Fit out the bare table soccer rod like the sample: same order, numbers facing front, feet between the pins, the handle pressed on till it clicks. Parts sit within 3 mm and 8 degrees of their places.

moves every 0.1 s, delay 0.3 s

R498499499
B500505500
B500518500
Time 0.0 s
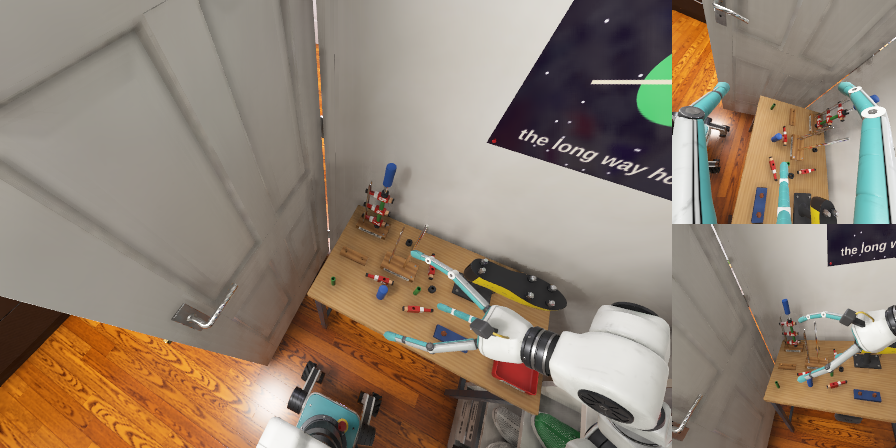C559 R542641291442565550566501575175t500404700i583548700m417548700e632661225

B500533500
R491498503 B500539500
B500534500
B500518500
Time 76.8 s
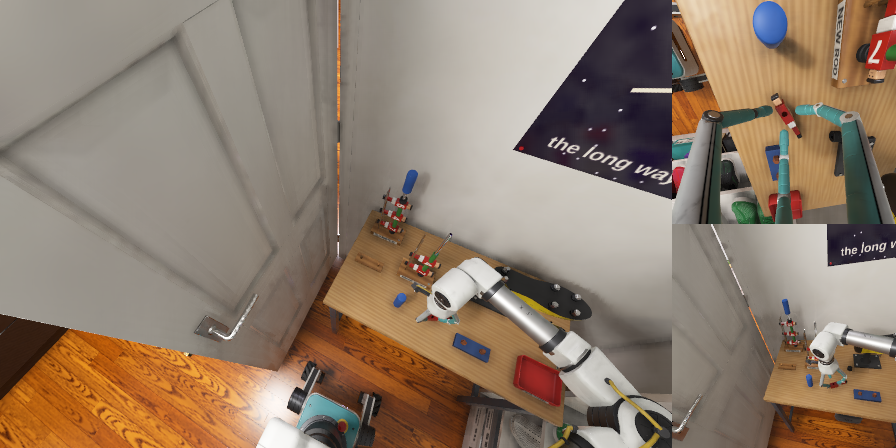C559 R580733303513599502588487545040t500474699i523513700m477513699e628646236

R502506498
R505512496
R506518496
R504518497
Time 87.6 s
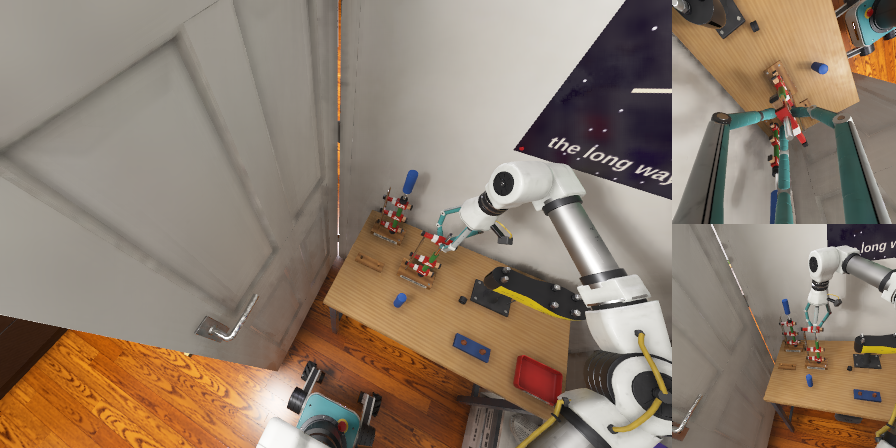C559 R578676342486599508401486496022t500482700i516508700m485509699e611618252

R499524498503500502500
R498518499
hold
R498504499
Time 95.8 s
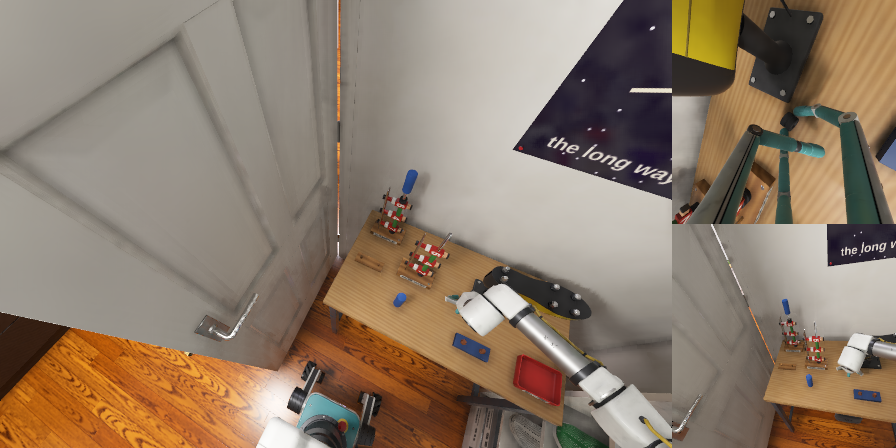C559 R613742320530587540448550431052t500553654i519511699m481511699e633642221

Ri497499500m504498500
Ri495499500m505498499
Ri494498500m507497499
Ri493498499m507498498
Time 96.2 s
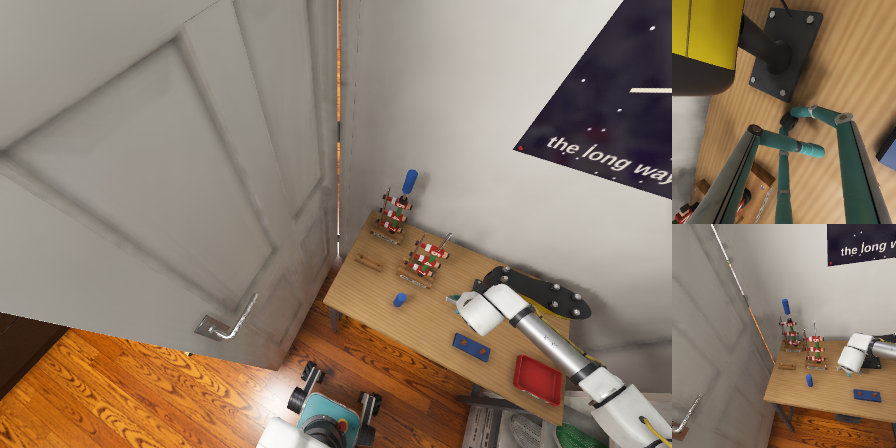C559 R613741320530587540448550431048t500553654i517509699m483509700e633642221

Ri492498498m508499498
Ri491499497m508500498
hold
hold
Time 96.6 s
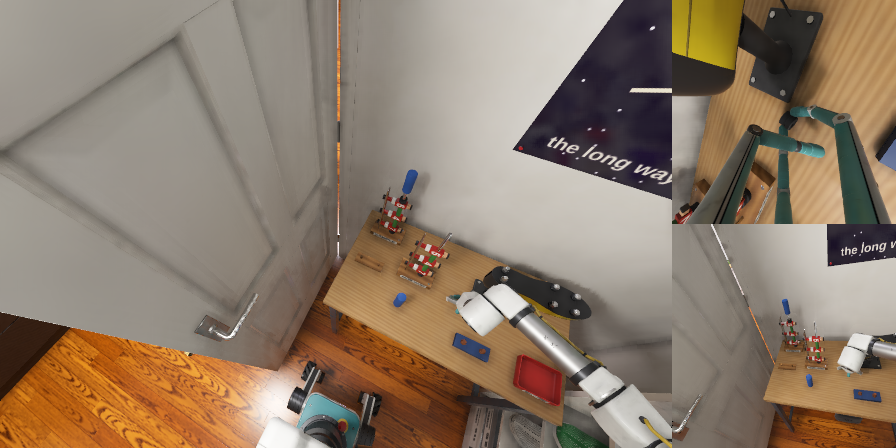C559 R613741320530587540448550431047t500553654i516508701m484508700e633642221

R496488499500501502500
R492477500500502505500
R487463501500504510500
R482454501500506514500
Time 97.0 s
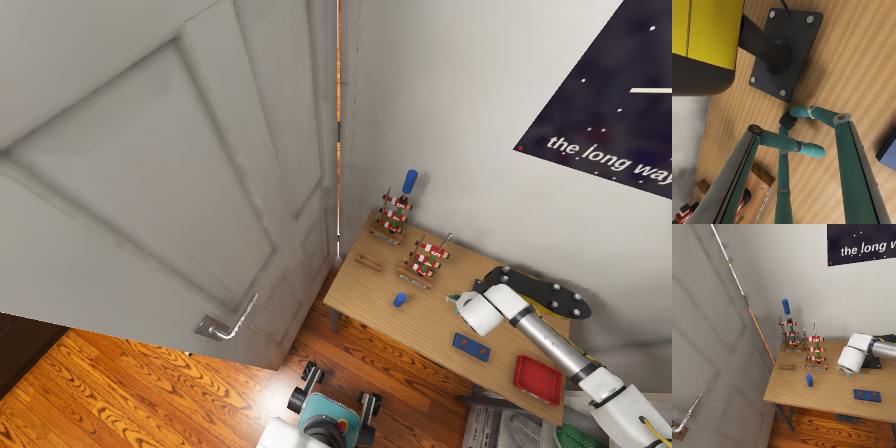C559 R613741320530587540448550431046t500553654i516508700m484508700e633642221

R479449502499508518500e501489486
R478447503499508520500e500491489
R478447504498509522500e500491491
R480448505498509522500
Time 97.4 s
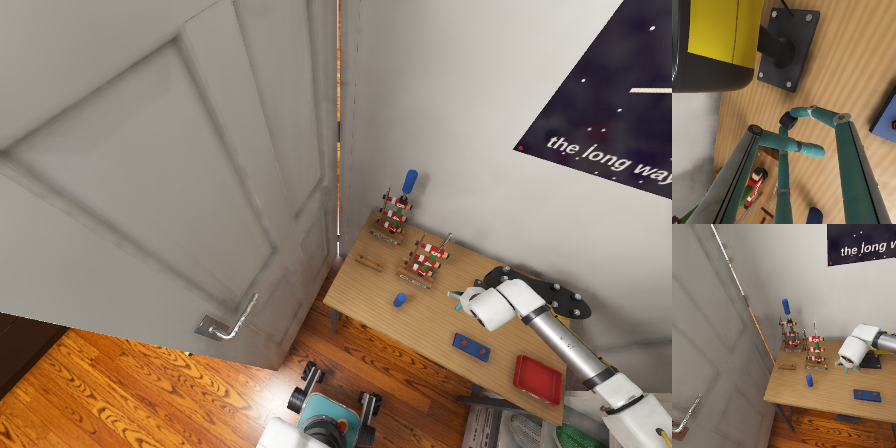C559 R609730320522590539439543434046t500553654i516508700m484508700e633640217

R482450507497510522500
R484451508496509521500
R487453509495509521500
R489455510495509521500
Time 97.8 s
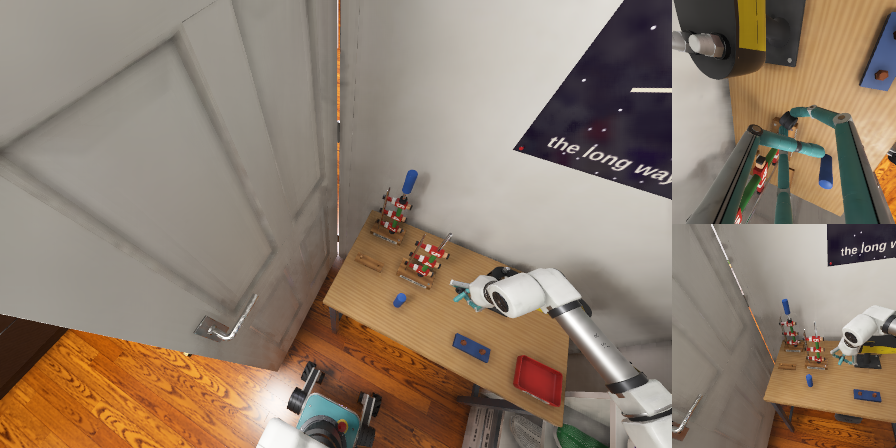C559 R600713321503594535424525440046t500553654i516508700m484508700e633636214

R491456511494510521500
R492456512494509521500e496494513
R493455513494509521500
R494454514494509521500
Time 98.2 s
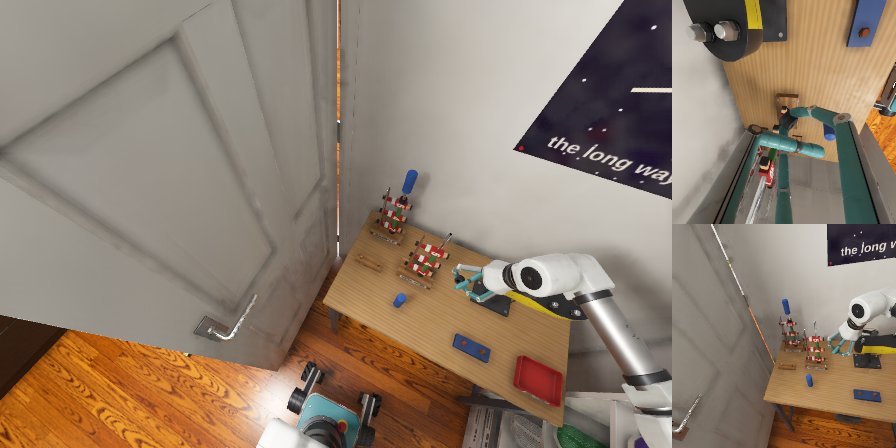C559 R595698324484594530414502448046t500553654i516508700m484508700e632634216

R493455514493509521500
R492455515492509520500
R491453515492509520500
R490452514491508520500
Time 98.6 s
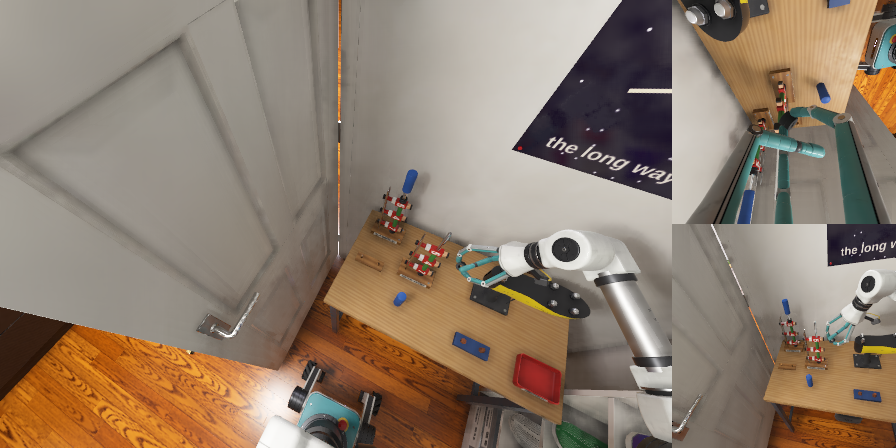C559 R593684329465590525412477459046t500553654i516508700m484508700e631633223

R489453514491508520500
R488456514491508520500
R488460514490508520500
R488465513490507520500
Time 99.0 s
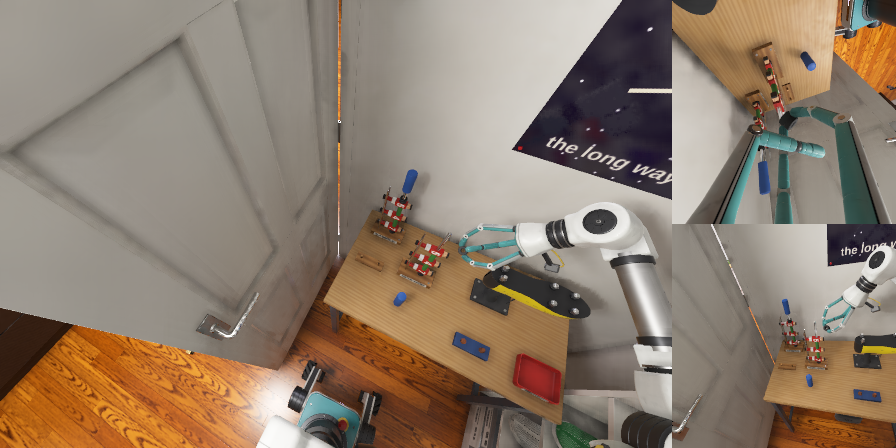C559 R589669334447582521416454471046t500553654i516508700m484508700e628632230

R489473512489506520500
R489482511489506519500
R490493509489505518500
R492501508490505517500
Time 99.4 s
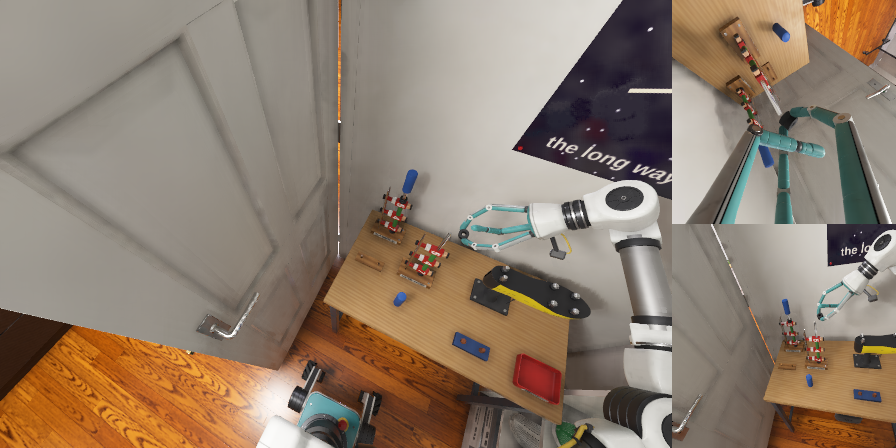C559 R584655338431571517427433485046t500553654i516508700m484508700e624631239

R493510506491504515500e499518510
R495515505493503512500
R496519503495502508500
R497518501497501505500
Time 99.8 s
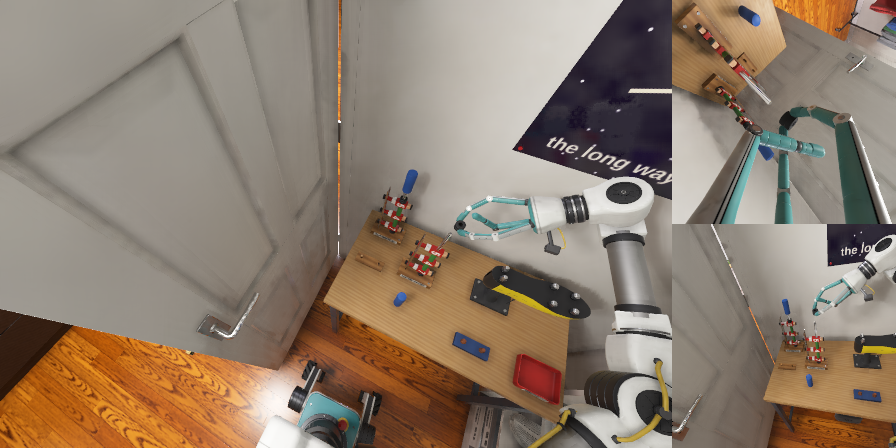C559 R581652341419557513442418498046t500553654i516508700m484508700e622635245

R497513499
R498506499
hold
hold
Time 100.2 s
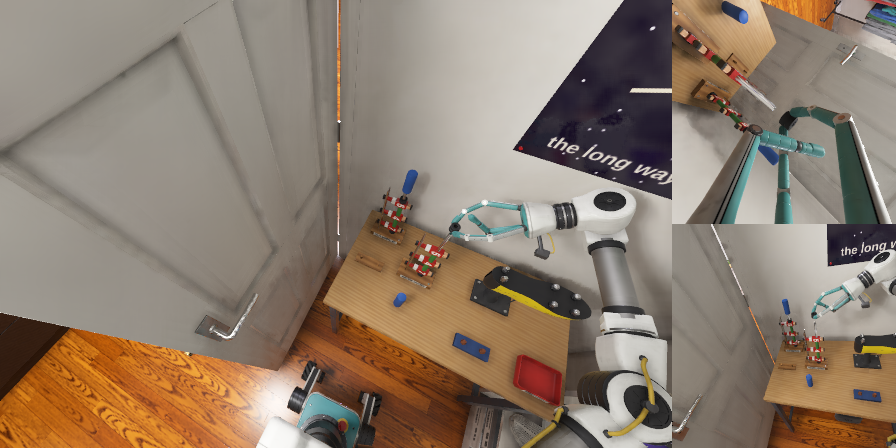C559 R579658341414550512450413505046t500553654i516508700m484508700e622639246

hold
R498500499
R498502499499500500500
R498504499
R498505499
R498506499500500501500
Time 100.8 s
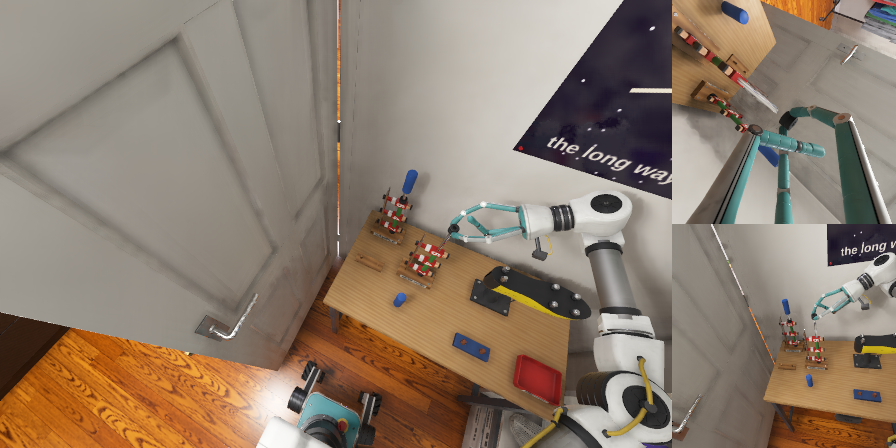C559 R579659342414550512450413505046t500553654i516508700m484508700e623640246

R498506499
R499505499
R498505500
R498505499
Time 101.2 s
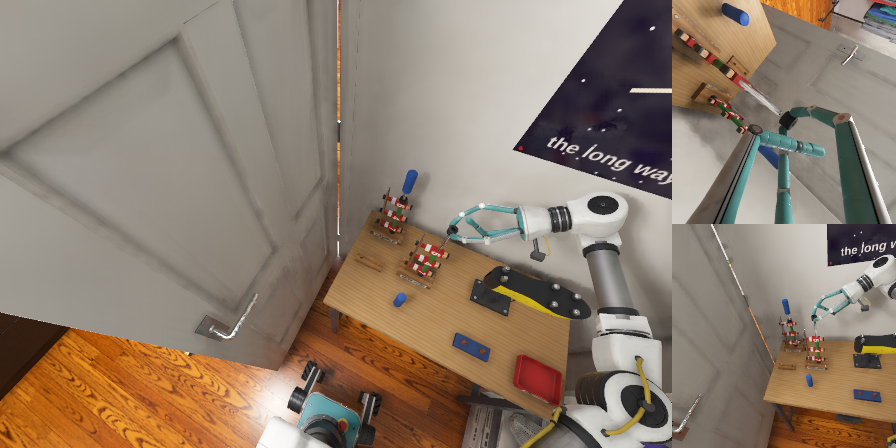C559 R579661341414549511451413505046t500553654i516508700m484508700e623641246

R498506499
R499505499
hold
hold
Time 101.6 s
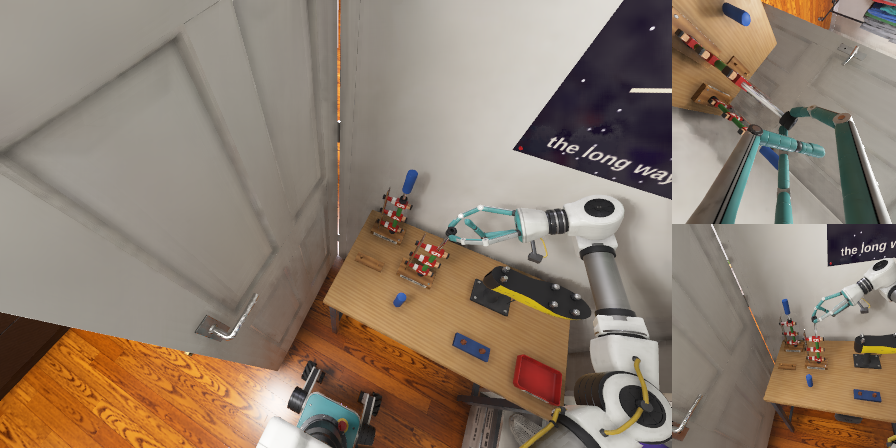C559 R579663342413549511451413505046t500553654i516509700m484508700e623642246

hold
R498507499
R498517499
R498529500500500501500
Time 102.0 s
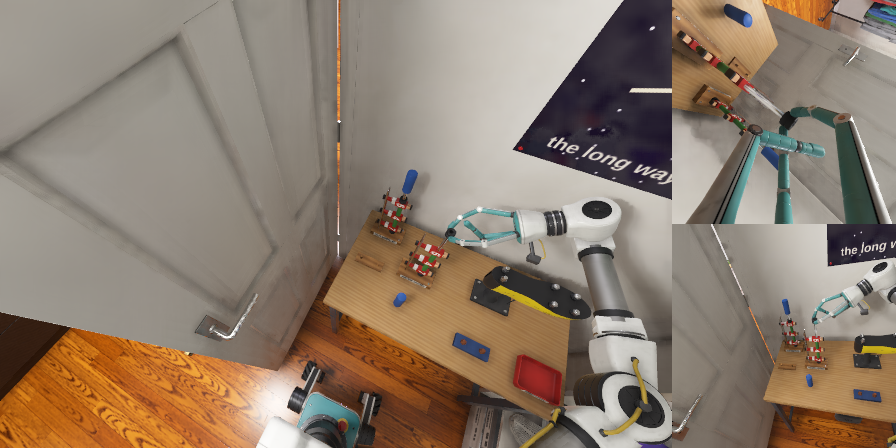C559 R579664342413549511452413505047t500553654i516509700m484508700e623643245

R498536500500500502500
R498540500500499504500
R498539499500499504500
R498534499
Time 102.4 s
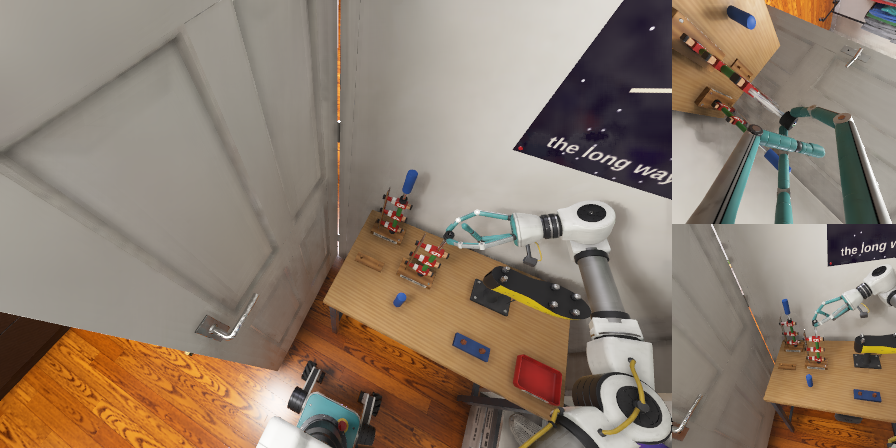C559 R579669342413549511452413505047t500553654i516509700m484508700e624645245

R498528499500500502500
R498520499
R498515499
hold
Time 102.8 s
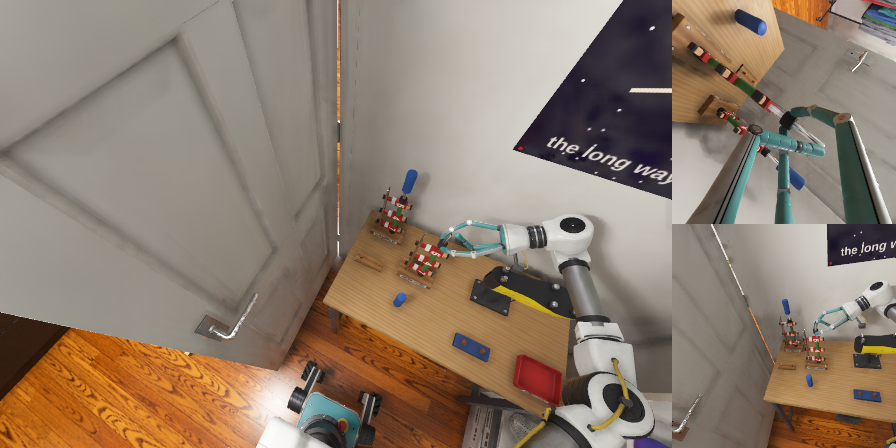C559 R579682341411545510455411505047t500553654i516509700m484508700e624653245

R498503499
hold
hold
hold
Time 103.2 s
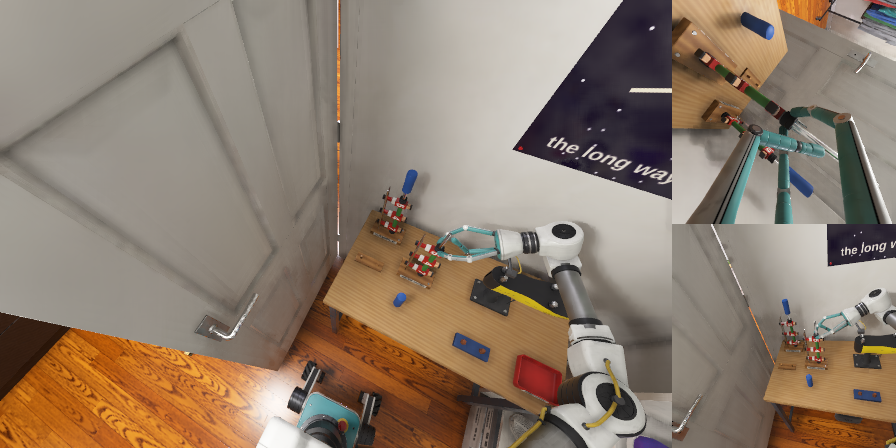C559 R579688341411544510457410505046t500553654i516508700m484508700e624656245

Ri507504500m493504500
Ri506503499m494503499
Ri506503499m494503499
Ri507504500m493504500
hold
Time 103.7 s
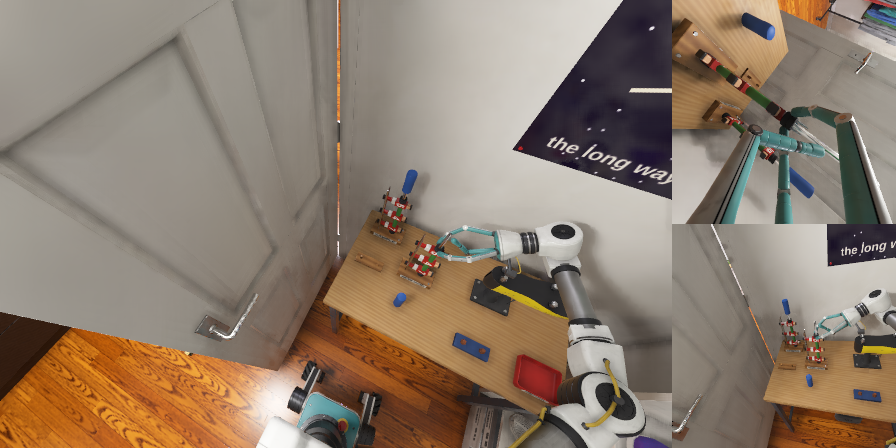C559 R579688342411544510456410505050t500553654i518510700m482510700e624656245

hold
hold
hold
hold
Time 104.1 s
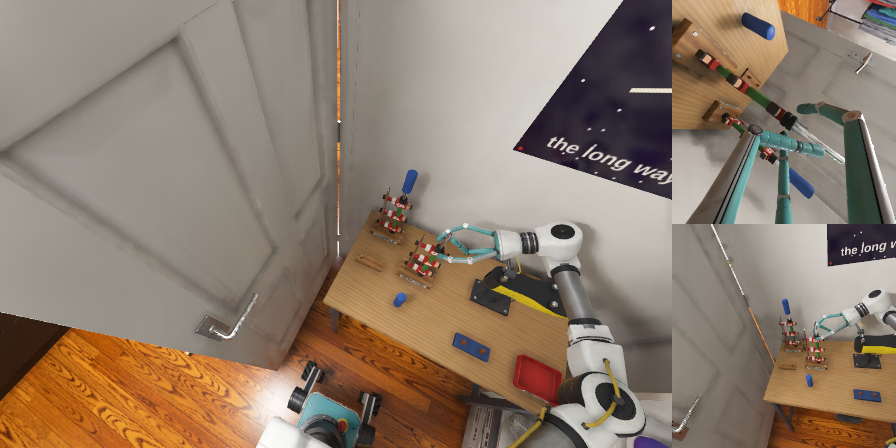C559 R579688341411544510456410505063t500553654i527515699m474515699e624656245

R507495496500500498500
R516490491500501496500i500501500
R521485484501502491500
R520483478502502486500e511475475
R512485473503503481500
R503489471503503478500
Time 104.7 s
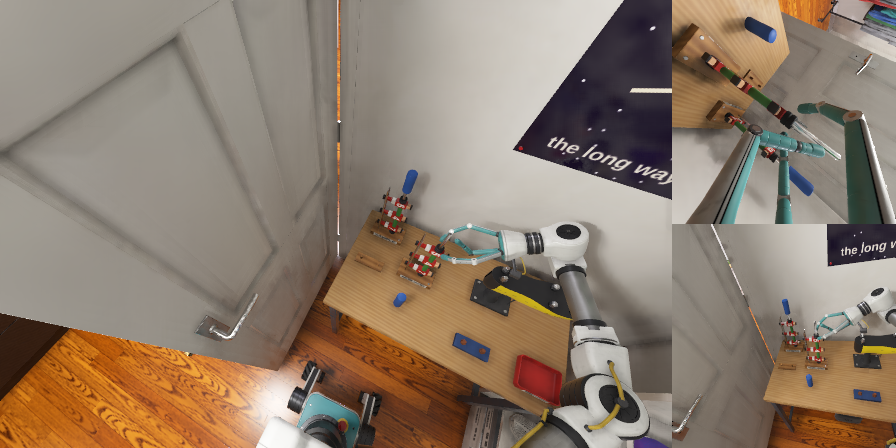C559 R582687340412546511454411505063t500553654i527515699m473515699e625655244

R492495470503504477500
R482500471502503477500
R472506472502503477500
R465509474503503477500
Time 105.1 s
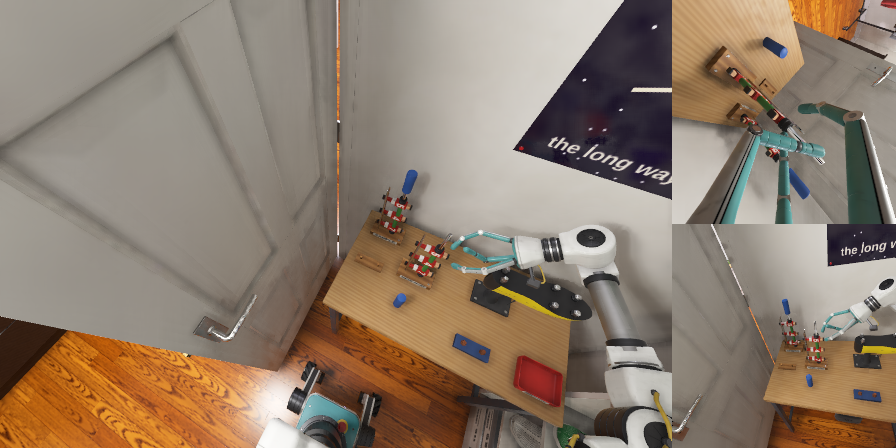C559 R587683331424563516437423504063t500553654i527516699m473515699e629645232

R461512475503504477500
R458513478503504477500
R458517481503504477500
R458522484502503477500
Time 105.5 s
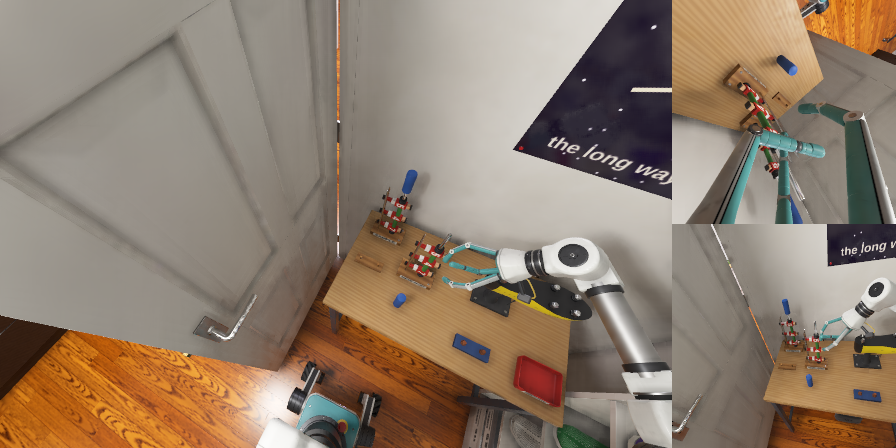C559 R580687323444580521419442505063t500553654i527516699m473515699e632639220

R460529486502503477500e492476514
R462535487502503477500
R465539488502503479500
R468541490502503481500
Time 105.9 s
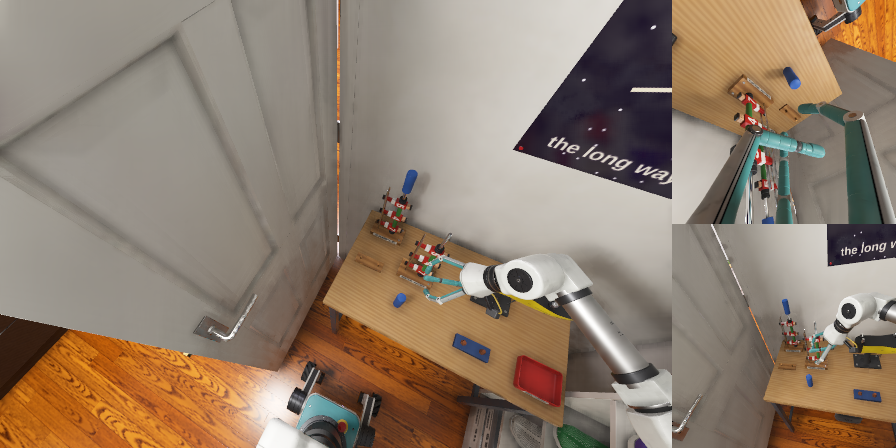C559 R568694317468591526407465508064t500553654i527516699m473515699e631633218

R473539492502503484500
R478535494502503486500e481485537
R483529495502502489500
R488522496501501493500
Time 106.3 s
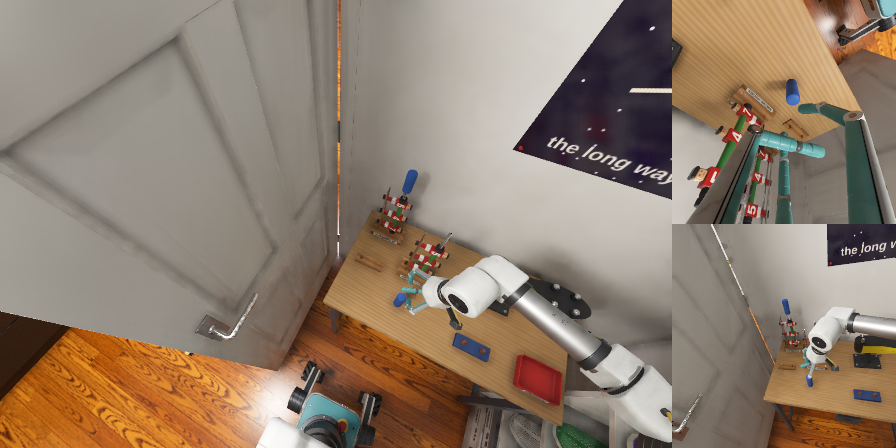C559 R559708314491595529401488510064t500553654i527516699m473515699e627625228

R493514497500501496500
hold
hold
hold
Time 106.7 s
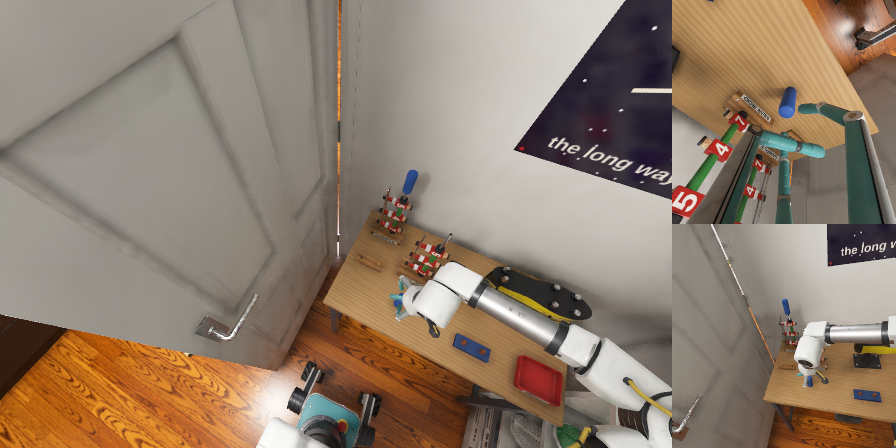C559 R555718312503595531401499513064t500553654i527516699m473515699e621620239

hold
Rt500487515
hold
Rt500486514
Rt500484513
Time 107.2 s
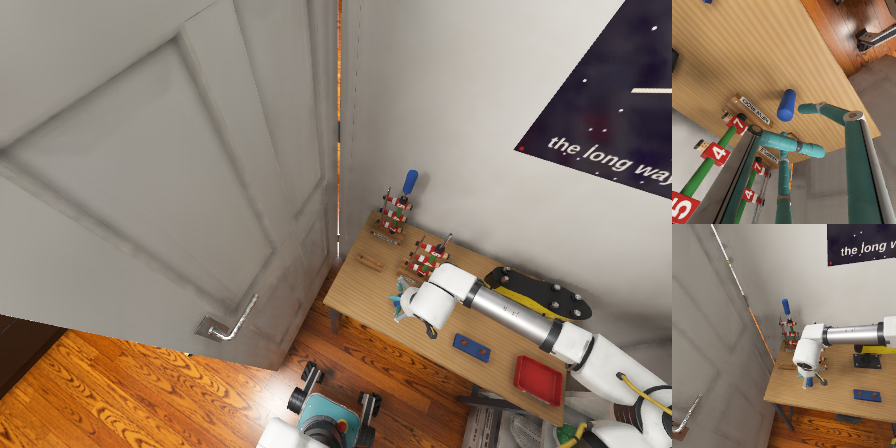C559 R555719312504595531401500513063t500553654i527516699m473515699e620620241

Rt500484513
Rt500483512
Rt500482511
Rt500482510
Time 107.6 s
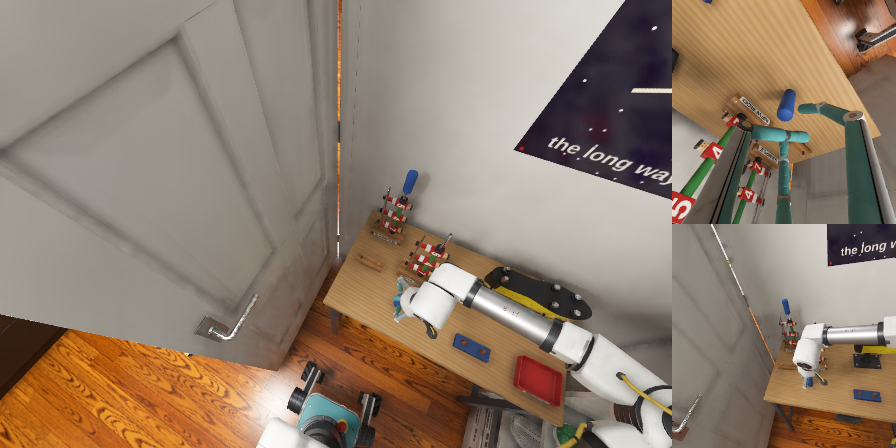C559 R555719312504595531401500513049t500531676i527516699m473515699e620620241

Rt500481509
Rt500480508
Rt500482506
Rt500484504
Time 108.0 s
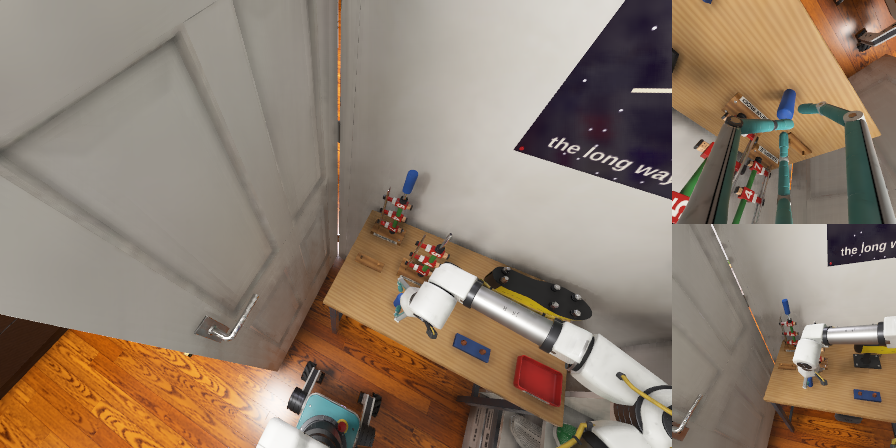C559 R555719312504595531401500513033t500508691i527516699m473515699e620620241

Rt500486502
Rt500486501
Rt500487501
hold
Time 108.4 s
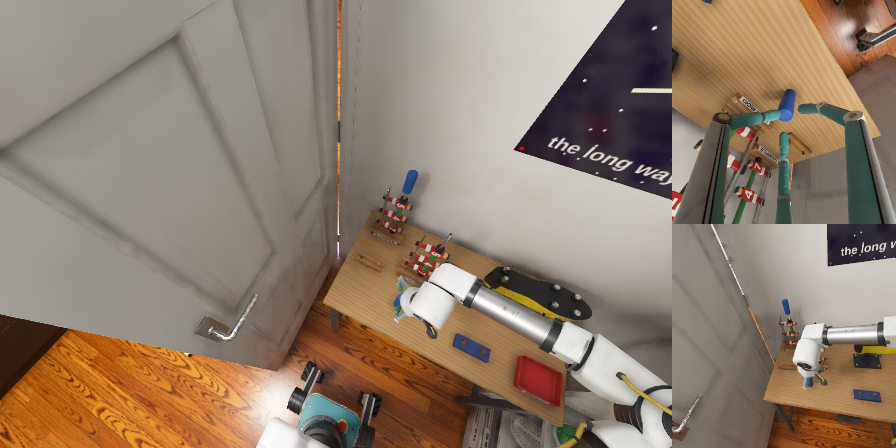C559 R555719312504595531401500513039t500484699i527516699m473515699e620620241

hold
R499499500
hold
hold
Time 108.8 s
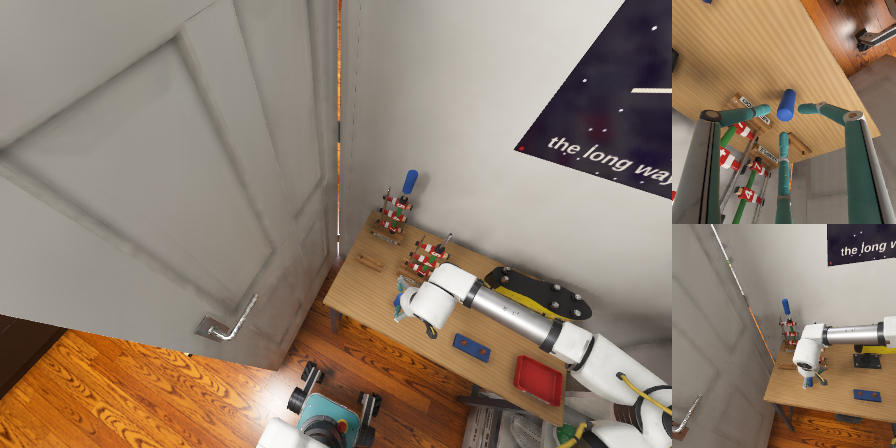C559 R555719312504595531401500513049t500469700i527516699m473515699e620620241

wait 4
R498505502500499500500
R497511505500498500500
R497518507500497500500
R498522507
R498523505
R498522502e500512508
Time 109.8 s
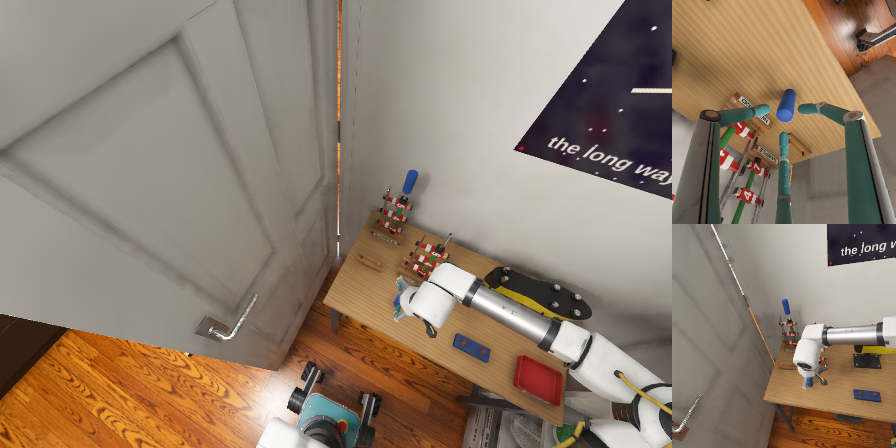C559 R555721313504595531401500512049t500469700i527516699m473515699e620621242

R498519501e500507506
R499516499e499507505
R499513499
R499509499
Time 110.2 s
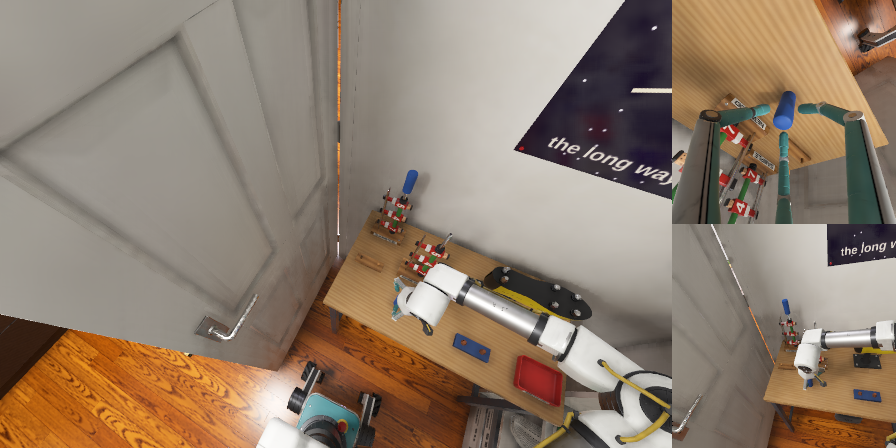C559 R554728315503595531401500510049t500469700i527516699m473515699e619625245

R499505499
hold
hold
hold
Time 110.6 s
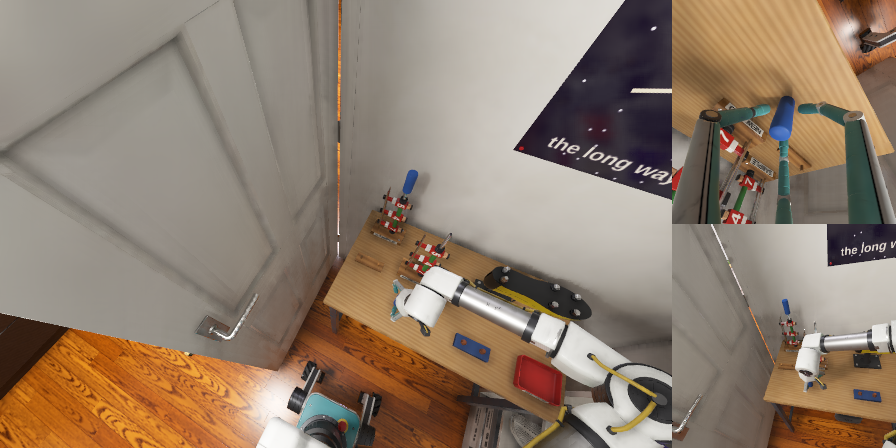C559 R554733315503595531401500510049t500469700i527516699m473515699e619627247

Rt500504500i498498500m502499500
R499499500t500506500i496497500m504498500
Rt500506500m504498500
Rt500506500i496498500m504498500
Rt500506500i496498500m504498500
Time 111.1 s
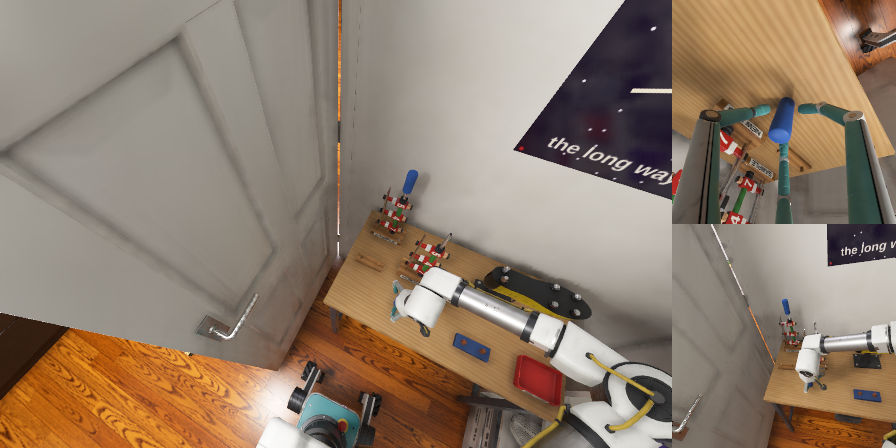C559 R554734315503595531401500510048t500470700i526515699m474515699e619627247

Rt500506500i496498500m504498500
Rt500506500i496498500m504498500
Rt500501500i496498500m500499500
Ri496498500
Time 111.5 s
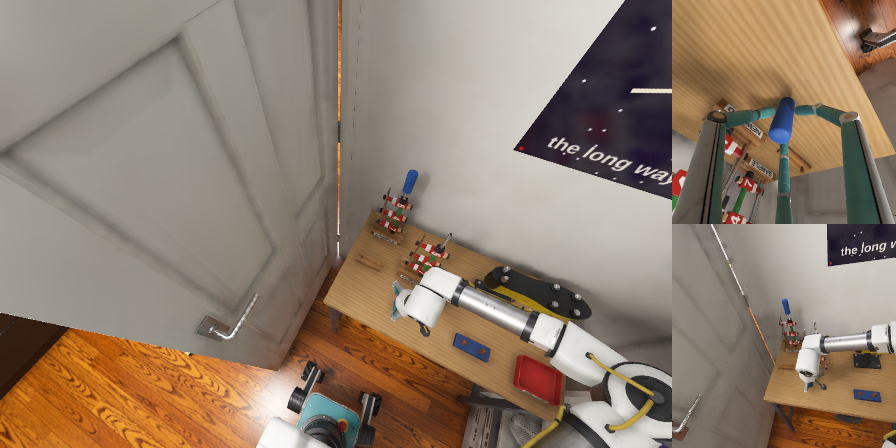C559 R554734315503595531401500510034t500479700i521512699m479512699e619627248

Rt500508498i494496498m508495498
Rt500521493i480488492m524487491
Rt500527490i473484488m532483487
Rt500524491i472484488m530482487
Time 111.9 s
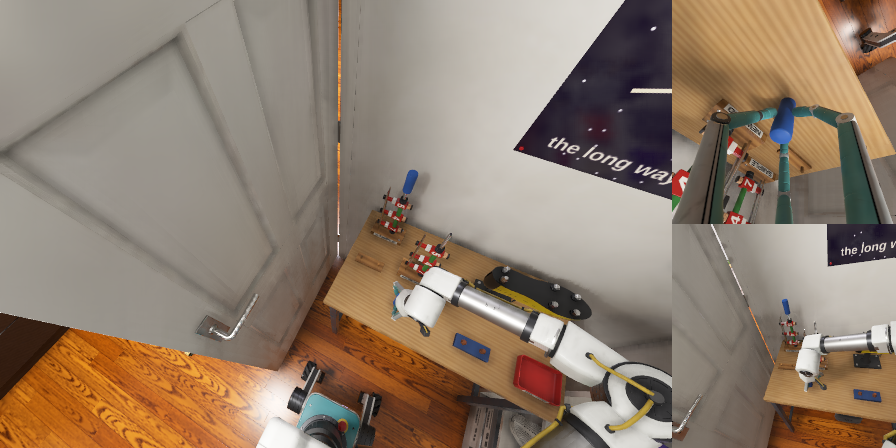C559 R554734315503595531401500510030t500481700i517510700m479512700e619627248

Rt500523491i471483487m529480487
Rt500523491i470483486m530479486
Rt500524491
Ri469482485m532478485
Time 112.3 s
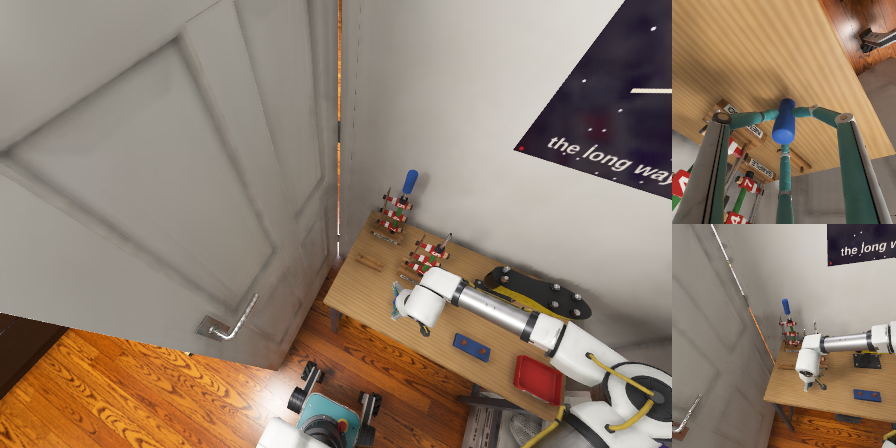C559 R554734315503595531401500510025t500485699i517510699m483513699e619627248

Rt500525490
Ri468481485m533478484
R499493500t500526489i467481484m534477483
R499483500t500527489i466480483m535476482
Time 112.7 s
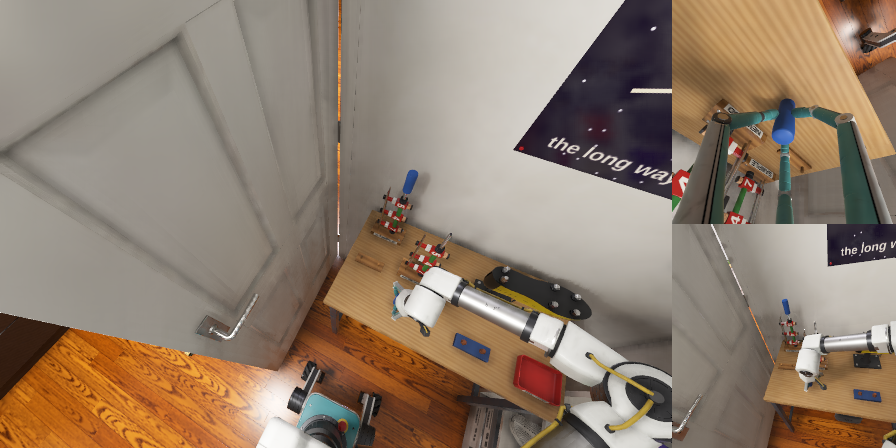C559 R555734315503595531401500510024t500485699i516510699m482512699e619627248

R500469501i465480483m536476482
R502456503500501500500t500528489i465479482m537475481
R503446505500502500500e501479482
R505439505499503500500t500529488i463478481m538475480e500477481
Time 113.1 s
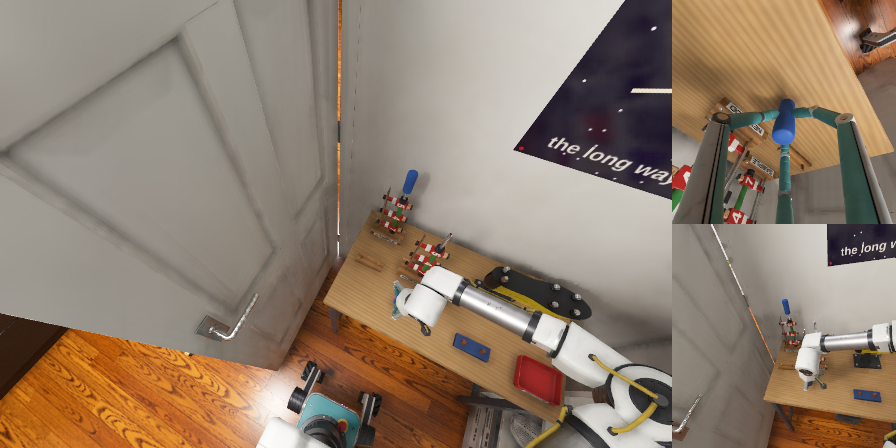C559 R555731315503595531401500510024t500485698i516510699m482512699e619627247

R505435506499504501500m539474480e498476481
R505433506499504501500t500530488i462478480m540474479
R505433506499504501500t500530487i461478479
R506433507499504501500
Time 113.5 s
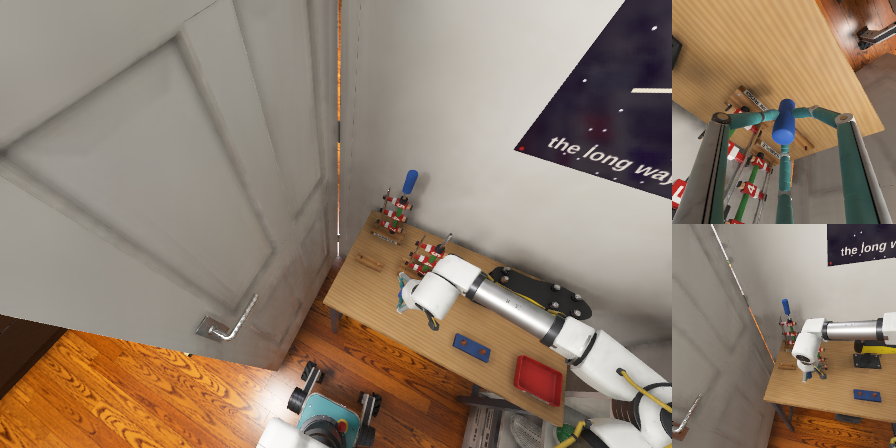C559 R556714316504595530401500512024t500485698i516510699m482512699e619620241

R506433508499504501500
R507433508499504501500e493481491
R508433509499504501500e491480493
R509433510
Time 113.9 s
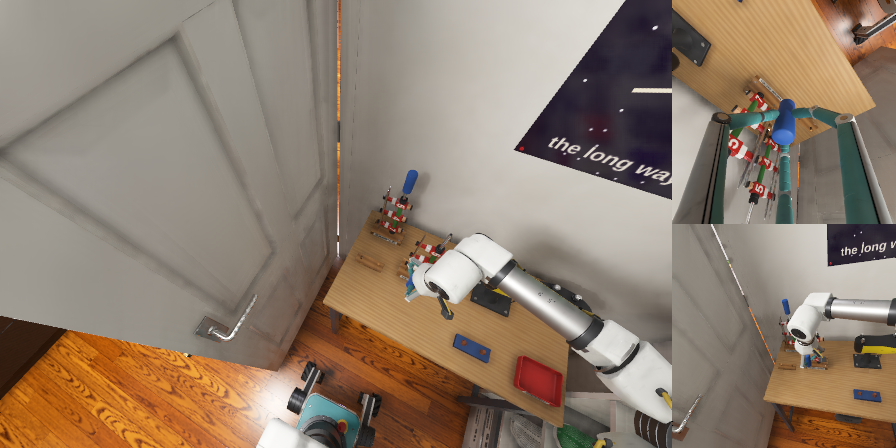C559 R558692318504596529402499517024t500485698i516510699m482512699e618612236

R510434512499503500500
R511435514499503500500t500529488m540473478
R513437516500504500500
R516439519500503500500
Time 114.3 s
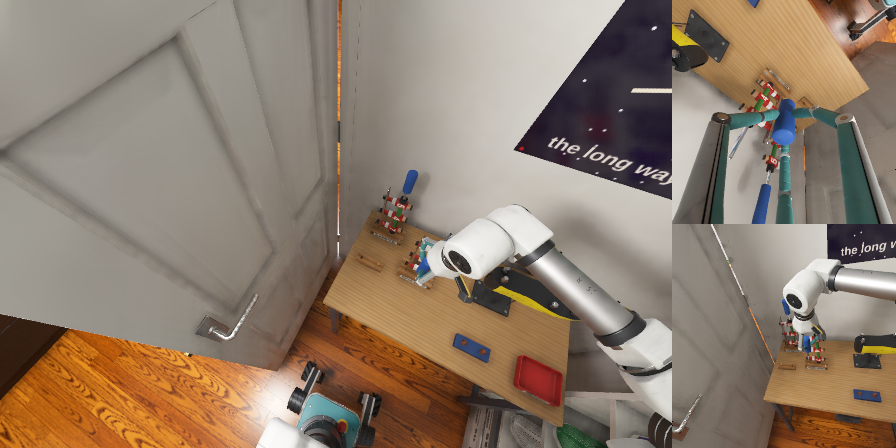C559 R562670322504596528402498521024t500485698i516510699m482512699e615606233

R521448523500503501500
R525460528500503500500e486491514
R526477529499502500500
R524493528500502500500
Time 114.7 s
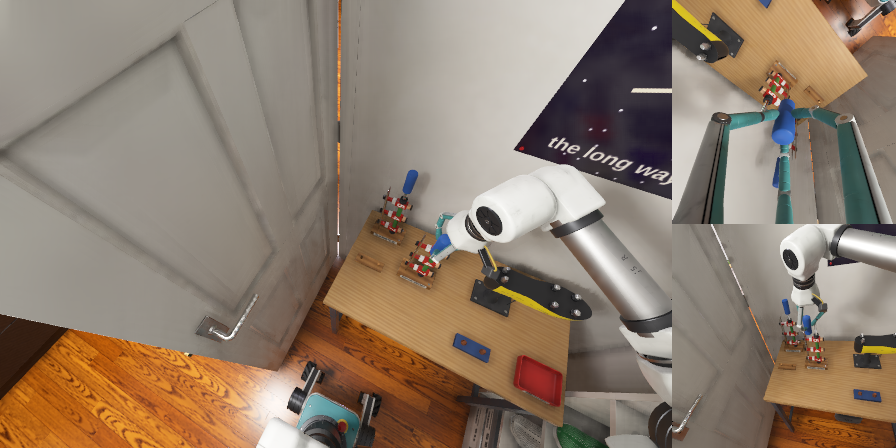C559 R567650328504596527403497525024t500485698i515510699m482512699e611600235

R519506522
R513513515
R507512508
hold
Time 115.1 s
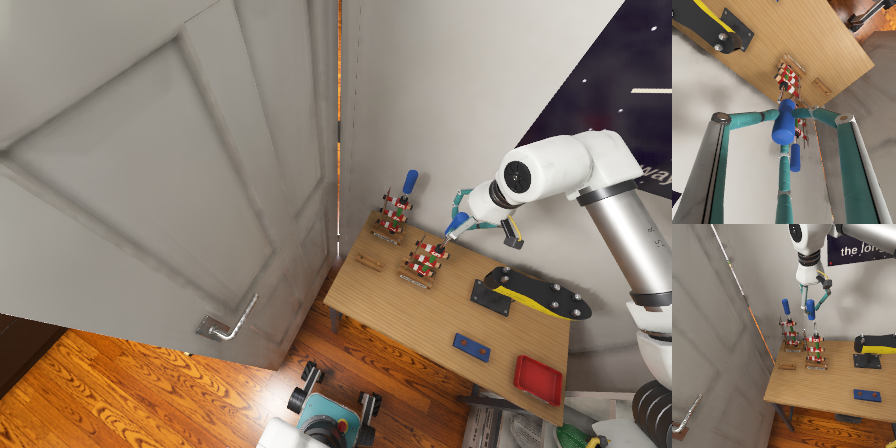C559 R575643337504597526404497527024t500485698i515510699m482512699e607598240

hold
hold
hold
R498501500
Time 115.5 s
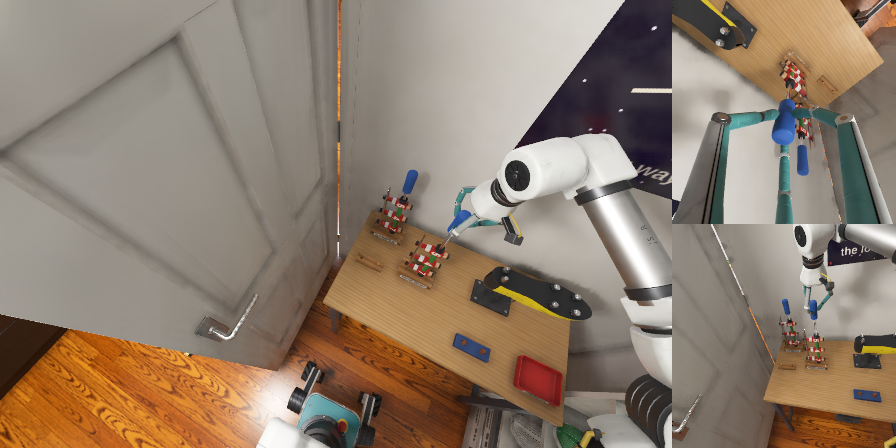C559 R578647340504596526404496528024t500485698i515510699m482512699e607600242

R499503499499500499500
R499504499
R499505499
R498505500499500500500
R499506500i462477479m541474477
